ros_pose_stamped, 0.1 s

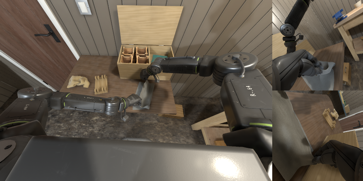R 578 -48 72, 34 -25 -91, 8 97 -23, 0, tips 15 36 106, 20 42 105, 6 39 106, -8 36 47, -18 35 43. L 365 -4 71, 12 -34 -93, -64 69 -34, 0, tips 11 -35 105, 22 -39 105, 5 -44 107, -9 -36 47, -18 -35 43. Base. Head 3 57. Camera 124 4 613, 54 3 -84, 5 -100 0
right_pose: {position: {x: 0.5775, y: -0.0481, z: 0.0720}, orientation: {x: 0.018, y: 0.976, z: -0.123, w: 0.178}}
right_gripper: {position: 0.0000}
right_thumb: {thumb_x: 0.0151, thumb_y: 0.0357, thumb_z: 0.1057}
right_index: {index_x: 0.0195, index_y: 0.0420, index_z: 0.1054}
right_middle: {middle_x: 0.0061, middle_y: 0.0392, middle_z: 0.1059}
right_ring: {ring_x: -0.0085, ring_y: 0.0361, ring_z: 0.0471}
right_little: {little_x: -0.0182, little_y: 0.0348, little_z: 0.0428}
left_pose: {position: {x: 0.3646, y: -0.0045, z: 0.0712}, orientation: {x: 0.347, y: -0.919, z: 0.186, w: 0.003}}
left_gripper: {position: 0.0000}
left_thumb: {thumb_x: 0.0111, thumb_y: -0.0346, thumb_z: 0.1053}
left_index: {index_x: 0.0220, index_y: -0.0394, index_z: 0.1046}
left_middle: {middle_x: 0.0045, middle_y: -0.0435, middle_z: 0.1067}
left_ring: {ring_x: -0.0088, ring_y: -0.0358, ring_z: 0.0468}
left_little: {little_x: -0.0184, little_y: -0.0351, little_z: 0.0427}
base: {forward: 0.0000, left: 0.0000, turn_left: 0.000}
head: {pan: 0.051, tilt: 1.002}

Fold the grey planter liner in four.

right_pose: {position: {x: 0.5752, y: -0.0556, z: 0.0851}, orientation: {x: 0.031, y: 0.979, z: -0.103, w: 0.175}}
right_thumb: {thumb_x: 0.0151, thumb_y: 0.0585, thumb_z: 0.0967}
right_index: {index_x: 0.0162, index_y: 0.0300, index_z: 0.1000}
right_middle: {middle_x: 0.0033, middle_y: 0.0289, middle_z: 0.1000}
right_ring: {ring_x: -0.0089, ring_y: 0.0357, ring_z: 0.0465}
right_little: {little_x: -0.0176, little_y: 0.0341, little_z: 0.0433}
left_pose: {position: {x: 0.3629, y: -0.0105, z: 0.0844}, orientation: {x: 0.283, y: -0.946, z: 0.155, w: -0.017}}
left_gripper: {position: 0.0001}
left_thumb: {thumb_x: 0.0147, thumb_y: -0.0562, thumb_z: 0.0965}
left_index: {index_x: 0.0168, index_y: -0.0309, index_z: 0.1009}
left_middle: {middle_x: 0.0044, middle_y: -0.0319, middle_z: 0.1006}
left_ring: {ring_x: -0.0090, ring_y: -0.0360, ring_z: 0.0465}
left_little: {little_x: -0.0180, little_y: -0.0351, little_z: 0.0426}
base: {forward: 0.0000, left: 0.0002, turn_left: 0.000}
